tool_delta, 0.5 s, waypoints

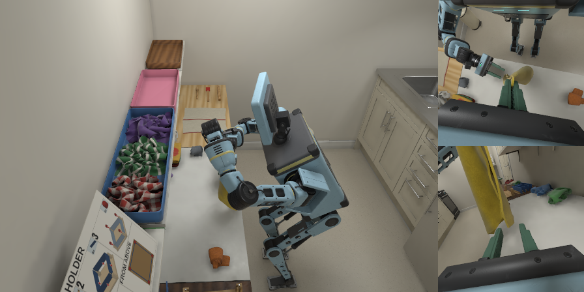R 45 1199 1279, -20 26 -94, -98 2 21, 35. L 44 965 1164, 30 90 30, 5 30 -95, 3. Base. Camera 1348, 1 62 78, 100 -2 0

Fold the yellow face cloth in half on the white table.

R500500522500500500500 L500500500500500500501 B500500500
